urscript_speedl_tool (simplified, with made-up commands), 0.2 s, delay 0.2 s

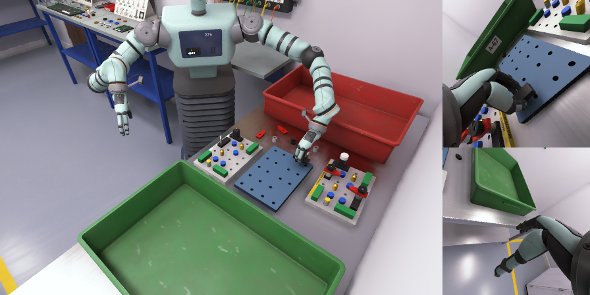R -360 590 791, 0 100 0, 8 0 -100, 81, tips 13 -10 103, 18 89 104, 3 90 105. L 290 732 744, 0 100 0, 65 0 76, 19, tips 13 -24 104, 19 -56 105, 5 -56 105. Base. Camera 783, -2 67 74, 100 3 0

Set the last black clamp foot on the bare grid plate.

right: speedl(in_tool([0.002, 0.000, -0.001, 0.00, 0.00, 0.00]), a=5)
right: rq_move(0)
right: set_thumb([0.000, 0.000, 0.000])
right: set_index([0.000, 0.000, 0.000])
right: set_middle([0.000, 0.000, 0.000])
left: speedl(in_tool([0.097, -0.149, -0.031, -0.01, 0.00, -1.00]), a=5)
left: rq_move(243)
left: set_thumb([0.000, 0.000, 0.000])
left: set_index([0.000, 0.000, 0.000])
left: set_middle([0.000, 0.000, 0.000])
set_base([0.000, 0.000, 0.00])
